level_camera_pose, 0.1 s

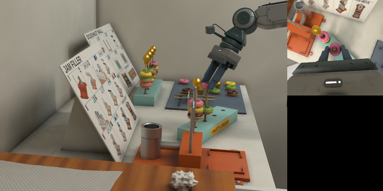R 209 323 1315, -48 86 -15, -29 1 96, 40. Base. Camera 485, 1 27 96, 100 -2 0
R552581579452586485471501596040 B500500500

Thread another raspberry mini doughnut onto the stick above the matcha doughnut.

R552589579451586483471502596039
